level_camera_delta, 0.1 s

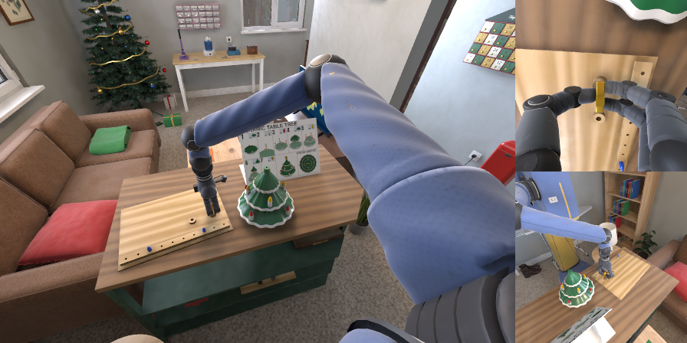R -202 731 610, 0 100 0, 40 0 -92, 7, tips 0 -17 158, 15 13 160, -15 13 159. Camera 788, 0 65 76, 100 0 0

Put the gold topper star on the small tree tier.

R499488499500500500493t500505497i500495498m500495498
